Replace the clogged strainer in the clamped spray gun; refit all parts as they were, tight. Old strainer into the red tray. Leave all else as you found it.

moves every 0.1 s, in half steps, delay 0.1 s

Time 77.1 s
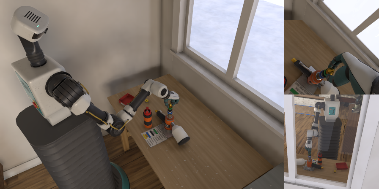C542 R531744495501600499572500570017t517531624i523563625m506563625r490542556l478541551e449721438

R498496500502384502500
R498496500502384502500
R498496502502384502500t498518494r500501499l500501500
R498496502500386502500
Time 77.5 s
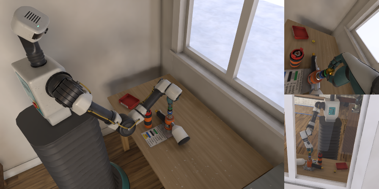C542 R531744495501600499500501600017t516531624i523563625m506563625r490542556l478541551e464713432

R498494502500398502500
R498494502500414502500
R498494502500424502500
R498492500500436502500
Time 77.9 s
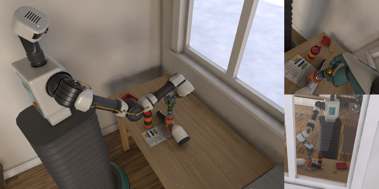C542 R531744495501600500439501579017t516531624i523562625m506563625r490543556l478542551e476698444

R496490502500448502500
R496488502500466502500
R496486502
R496486500
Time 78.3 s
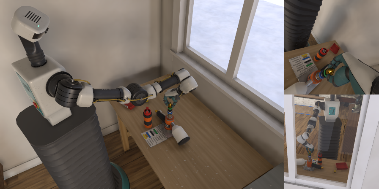C542 R531743495500600500417500556017t516531624i523562625m506563625r490543556l478542551e481683455

hold
hold
Rt499517494i499493498
R494494500t498512496i500496499m500492496
